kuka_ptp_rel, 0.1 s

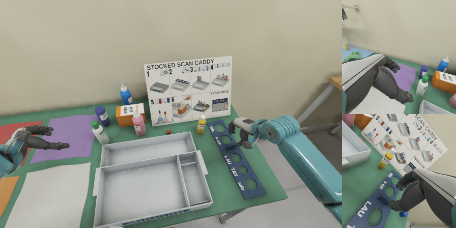R joints 14 35 -19 105 31 -65 11, 473 -268 89, 0 0 -100, 97 25 0, 44, tips 15 17 124, 21 76 125, 4 76 125. L joints -32 59 14 142 12 -64 114, 386 363 222, 53 -37 -77, -58 -82 0, 79, tips 15 1 125, 21 -94 126, 4 -94 125. Torso joints 413. Base. Head 0 49. Camera 115 0 647, 66 0 -75, 0 -100 0

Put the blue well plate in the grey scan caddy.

R: PTP_REL {A1 -0.50, A2 -0.20, A3 -0.13, A4 -0.68, A5 -0.31, A6 1.03, A7 -0.25}
R: GRIP(42.6)
R: SET_thumb({thumb_x -0.1, thumb_y 1.3, thumb_z 0.0})
R: SET_index({index_x 0.0, index_y -1.1, index_z 0.0})
R: SET_middle({middle_x 0.0, middle_y -1.1, middle_z 0.0})
L: GRIP(79.6)
